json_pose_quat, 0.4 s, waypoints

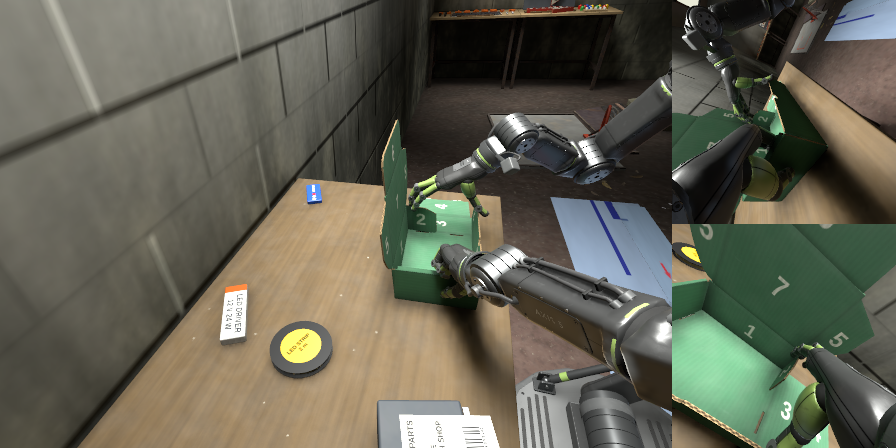R 476 -116 867, 5 2 -100, 100 8 5, 96, tips 15 -34 108, 21 123 113, 3 130 109, -13 120 113, -28 116 94. L 462 112 842, 42 -14 -90, 2 99 -14, 2, tips 18 -42 122, 25 -59 124, 10 -59 125, -10 -43 55, -22 -42 51. Base. Camera 472 654 1356, 28 -78 -56, -95 -30 -6
{"right": {"position": [0.476, -0.116, 0.867], "rotation": [0.013, 0.677, 0.735, 0.025], "gripper": 0.096, "thumb": [0.015, -0.034, 0.108], "index": [0.021, 0.123, 0.113], "middle": [0.003, 0.130, 0.109], "ring": [-0.013, 0.120, 0.113], "little": [-0.028, 0.116, 0.094]}, "left": {"position": [0.462, 0.112, 0.842], "rotation": [0.217, -0.007, 0.974, -0.071], "gripper": 0.002, "thumb": [0.018, -0.042, 0.122], "index": [0.025, -0.059, 0.124], "middle": [0.010, -0.059, 0.125], "ring": [-0.010, -0.043, 0.055], "little": [-0.022, -0.042, 0.051]}, "base": [0.000, 0.000, 0.000]}

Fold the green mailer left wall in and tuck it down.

{"right": {"position": [0.475, -0.116, 0.862], "rotation": [0.004, 0.676, 0.736, 0.016], "thumb": [0.015, -0.033, 0.109], "index": [0.021, 0.122, 0.112], "middle": [0.004, 0.125, 0.112], "little": [-0.029, 0.117, 0.093]}, "left": {"position": [0.461, 0.109, 0.839], "rotation": [0.209, -0.032, 0.976, 0.052], "gripper": 0.000, "thumb": [0.020, -0.079, 0.097], "index": [0.020, -0.041, 0.117], "middle": [0.005, -0.042, 0.115], "ring": [-0.010, -0.043, 0.056]}}
